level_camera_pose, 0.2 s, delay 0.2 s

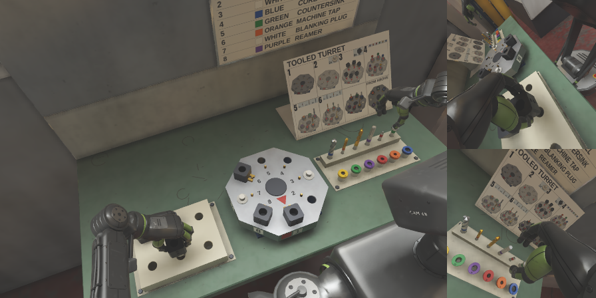R 441 728 668, 0 100 0, -35 0 94, 48, tips 15 15 124, 24 78 125, 6 78 125, -10 40 66, -22 39 59. L -207 805 325, 0 100 0, -94 0 -34, 40, tips 15 -17 124, 23 -72 125, 6 -72 126, -10 -40 59, -21 -40 54. Base. Camera 929, -7 78 63, 100 10 0
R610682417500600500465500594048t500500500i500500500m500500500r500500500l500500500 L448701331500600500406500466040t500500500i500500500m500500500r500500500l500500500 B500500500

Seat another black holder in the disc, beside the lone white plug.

Rl501500500 L458692340500600500415500447025t502471492i498516496m499516494r499498498l500499498
